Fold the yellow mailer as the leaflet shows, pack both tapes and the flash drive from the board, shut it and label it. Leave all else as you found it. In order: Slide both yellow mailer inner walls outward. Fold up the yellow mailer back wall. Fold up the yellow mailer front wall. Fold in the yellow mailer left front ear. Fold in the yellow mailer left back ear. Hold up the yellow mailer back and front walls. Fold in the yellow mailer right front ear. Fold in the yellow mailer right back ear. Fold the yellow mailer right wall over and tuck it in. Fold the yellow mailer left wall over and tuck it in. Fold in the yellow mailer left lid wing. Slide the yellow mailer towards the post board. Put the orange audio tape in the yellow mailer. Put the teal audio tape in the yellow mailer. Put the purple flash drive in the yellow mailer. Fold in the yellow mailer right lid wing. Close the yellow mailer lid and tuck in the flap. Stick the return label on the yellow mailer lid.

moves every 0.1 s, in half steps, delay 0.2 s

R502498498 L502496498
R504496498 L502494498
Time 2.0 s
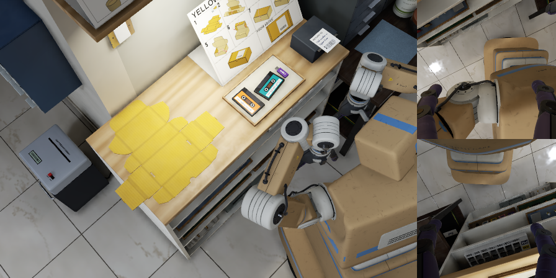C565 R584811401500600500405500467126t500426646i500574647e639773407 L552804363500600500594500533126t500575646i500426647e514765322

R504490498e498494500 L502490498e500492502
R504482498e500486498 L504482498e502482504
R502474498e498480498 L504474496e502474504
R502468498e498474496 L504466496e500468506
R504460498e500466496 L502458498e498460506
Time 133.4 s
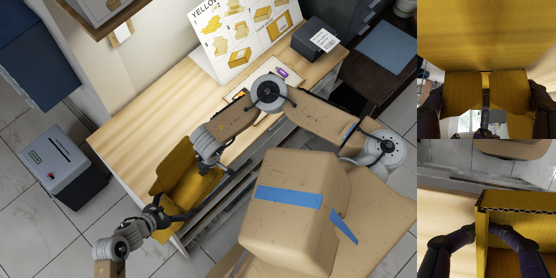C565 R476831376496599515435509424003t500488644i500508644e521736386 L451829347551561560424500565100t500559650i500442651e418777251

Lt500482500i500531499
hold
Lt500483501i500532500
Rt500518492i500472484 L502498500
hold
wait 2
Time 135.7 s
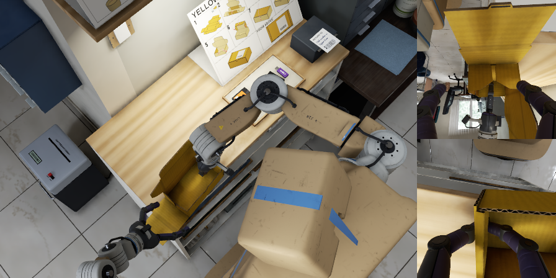C565 R476831375496599515435509424003t500488645i500507644e520736386 L446817331551560562423500564103t500550646i500431647e414769234

L557482562
L560494574
L558496574t500499500
L556498576502500500500t500499500
L552500574t500502500i500514503
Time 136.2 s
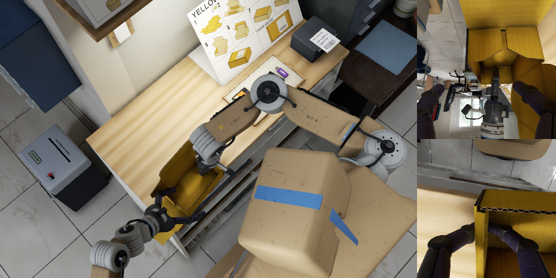C565 R476831375496599515435509424003t500488645i500507644e520736386 L460812346553559561424500565100t500547646i500430647e416774249

L552504578502498500500t500506500i500505500
L550506578t500498500i500511500
L548512577502498500500t500497500i500507499
L545514569i500509499
L529512542t500497500i500510500
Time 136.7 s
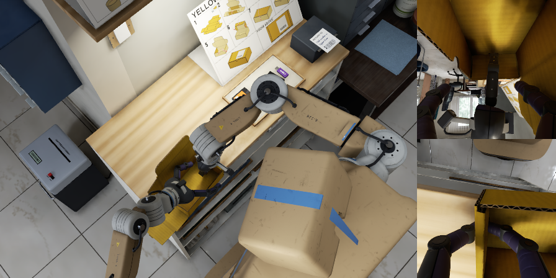C565 R476831375496599515435509424003t500488645i500507644e520736386 L472814366553558562424500565088t500546646i500441647e423778270

L511502515t500497500i500511500
Lt500497500i500511500
L502498498500500500500t500496500i500511500
Lt500495500i500511500
Lt500494500i500512500
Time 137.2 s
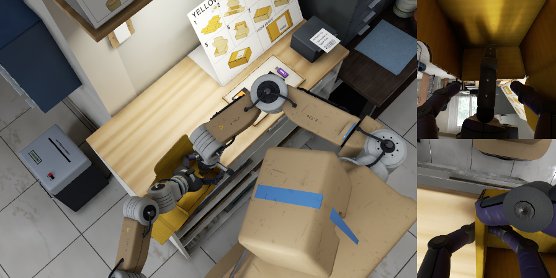C565 R476831375496599515435509424003t500488645i500507644e520736386 L476816372553557563423500564069t500542646i500456647e426779275

Lt500489500i500512500
Lt500488500i500512500
Lt500496499i500506499
Lt500487496i500520494
Lt500497500i500503500
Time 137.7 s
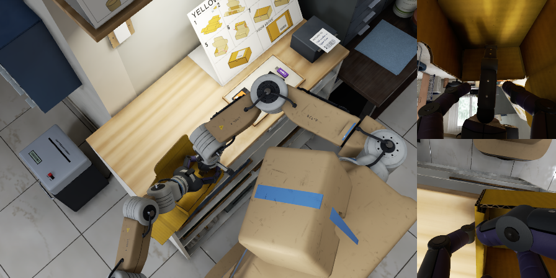C565 R476831375496599515435509424003t500488645i500507644e520736386 L476816372553557563424500564040t500529646i500472647e426779275

L502500500t500494499i500508498
L502506500t500502502i500494503
L502512500
R504502500 L502514500t500502501
Rt500519490i500474484 L502514500i500497501
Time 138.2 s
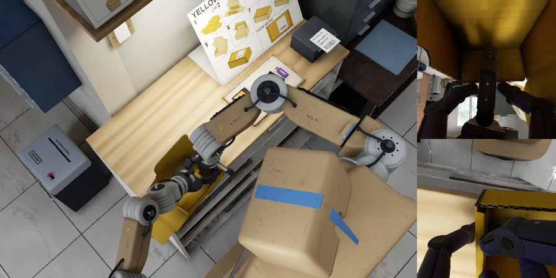C565 R476831376496599515435509424003t500488645i500507644e520736386 L475818372553557563423500564030t500525646i500478646e426780275

R502506500 L502514498i500497500
L502512500i500497500
L502508500i500497500
Rt500520490i500475486 Li500497501
Li500497501
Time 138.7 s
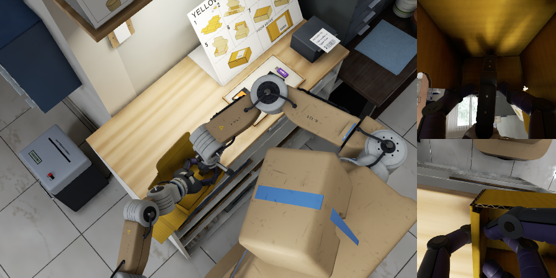C565 R476831375496599515435509424003t500487645i500506643e520736385 L475820371553557563423500564032t500525646i500476646e427781274

Lt500502501i500497501
hold
hold
L502492498
L500482496t500503501
L502472502i500497501
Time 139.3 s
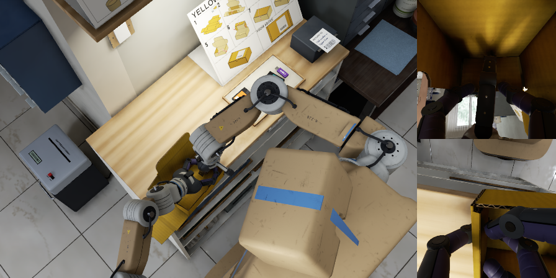C565 R476831376496599515435509424003t500487645i500506644e520736385 L475820371553558562423501564033t500525646i500475646e426781274

R504506500 L502472504t500501500i500501500
L507482508t500499500
L511492509
hold
hold
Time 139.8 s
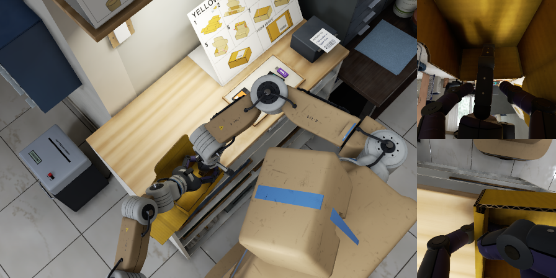C565 R476831375496599515435509424003t500487645i500507644e520736385 L475816372553557563424500564035t500526647i500474647e426779276

L502496500
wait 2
L502498500
L502502500
L502508500
L504512500
L504514500
